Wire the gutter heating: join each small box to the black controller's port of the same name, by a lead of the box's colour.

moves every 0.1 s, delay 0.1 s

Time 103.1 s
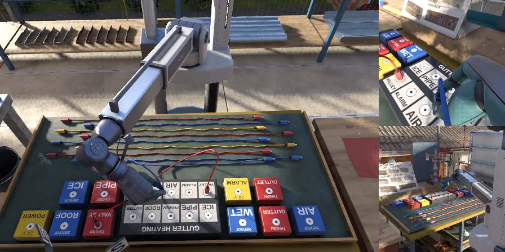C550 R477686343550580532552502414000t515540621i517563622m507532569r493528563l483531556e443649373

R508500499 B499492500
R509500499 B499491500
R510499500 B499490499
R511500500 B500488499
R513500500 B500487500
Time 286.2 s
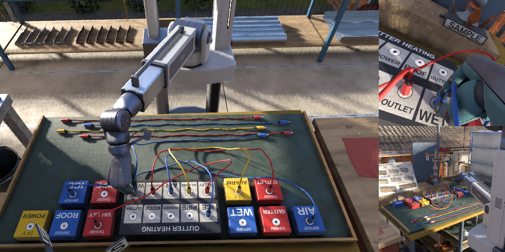C550 R456695347522597494486497401000t511540622i516561622m507533571r492529565l483531557e453651401

R500501500t504464501i499528500m500502510r499502511l499502512
R498499500t503460500i498531499m500501507
R495494501t501479499i499516499m500501504r500500505
R491488501t500495498i500504499m499502507r500500502
R487482502t500503499l501501502
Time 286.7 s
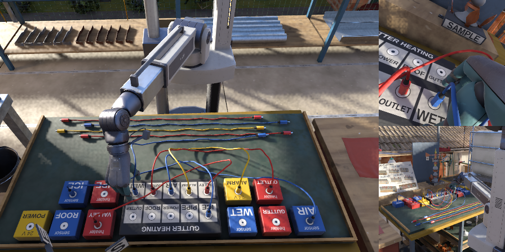C550 R455694348522597494486497401046t515502623i515592622m507535581r491531577l481532569e451648402

R483478503i500499500
R481476503m500500501
R479474503l500500501
R479474503
R480475503
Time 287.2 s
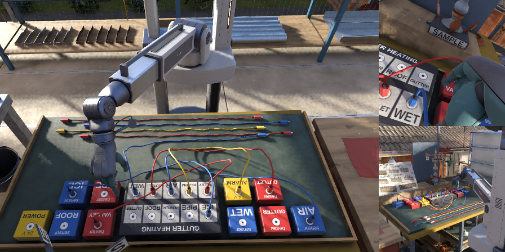C550 R445681349522597494486497401043t515505622i515590622m506536587r491531578l482532570e442637403

R481476503
R484479503
R486482502
R490487501
hold
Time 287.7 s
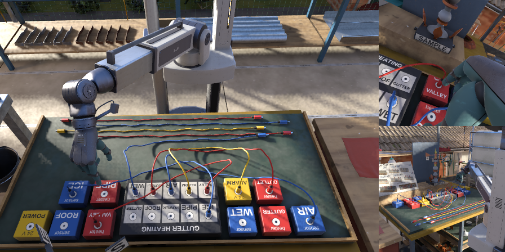C550 R435669351522597494486497401043t515505622i515590622m506536587r491531578l481532571e435627403

hold
hold
hold
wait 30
R507494501501495503500t500501500i500489501
R514489503501490507500t500504500i500485501
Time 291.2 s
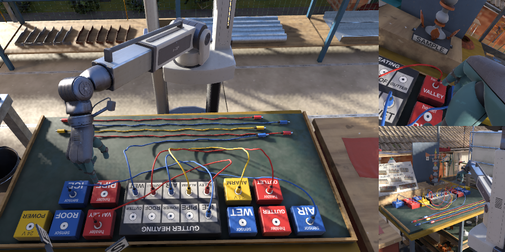C550 R436667351521598495489497401042t515505622i515588622m506536587r491531578l481532571e436626403

R520492504501486510500t500508500i500484501
R525498505500483512500t500510500i500487500
R528500506499481514500t500508500i500489500
R531500506499479515500t500506500i500495500
R532499506498478515500t500506500i500497500
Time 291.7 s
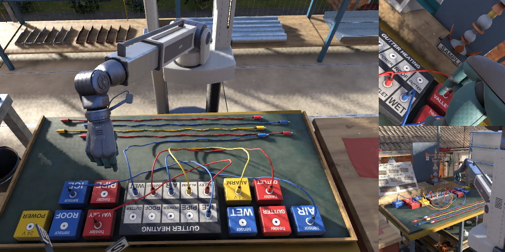C550 R449665355498600497523497403020t515517622i515567623m506536587r491531578l481532571e449623405

R534499506496477514500t500508500
R535500505495477513500t500509500
R535500505494477512500t500500499i500498500
R535499505493476511500t501509498i502488498m500500498r500500498l501500499
R537499506492476510500t500501500i500499500m500501500r500501500l501500500
